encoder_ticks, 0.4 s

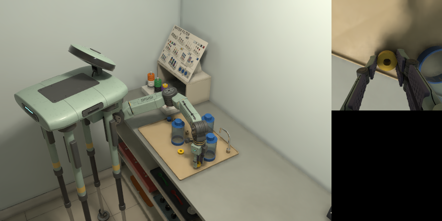R joints 29 104 89 88 -104 -92 -37, 381 -535 39, 0 0 -100, 98 18 0, 36. Torso joints 607. Base. Camera -617 -1264 1243, 59 57 -57, 70 -72 0
2375,3233,3056,3050,866,1004,1623,36,607,0,0,2048

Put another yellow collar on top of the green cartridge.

2283,3300,2966,3111,788,939,1624,30,607,0,0,2048
